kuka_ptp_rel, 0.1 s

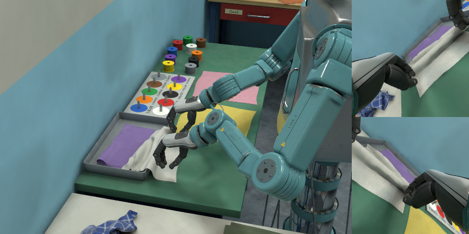R joints 27 19 -62 103 -16 -77 69, 460 -63 48, 22 -1 -97, 97 -5 22, 11, tips 16 34 124, 21 59 125, 4 61 125. L joints 26 35 -59 111 -9 -66 66, 454 137 49, 23 -1 -97, -97 5 -23, 8, tips 16 -37 123, 21 -59 125, 4 -61 125. Torso joints 390. Base. Camera 229 1361 917, 15 -86 -49, -98 -18 2

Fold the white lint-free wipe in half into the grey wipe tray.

R: PTP_REL {A1 -0.20, A2 -0.26, A3 -0.10, A4 -1.46, A5 -0.46, A6 1.22, A7 0.54}
R: GRIP(7.2)
R: SET_thumb({thumb_x 0.3, thumb_y 7.1, thumb_z -1.3})
R: SET_index({index_x 0.0, index_y -3.6, index_z -1.2})
R: SET_middle({middle_x 0.0, middle_y -2.0, middle_z -1.2})
L: PTP_REL {A1 -0.63, A2 -0.50, A3 -0.17, A4 -1.34, A5 -1.40, A6 1.11, A7 0.64}
L: GRIP(11.0)
L: SET_thumb({thumb_x -0.7, thumb_y 2.9, thumb_z 0.7})
L: SET_middle({middle_x 0.0, middle_y 1.5, middle_z 0.0})
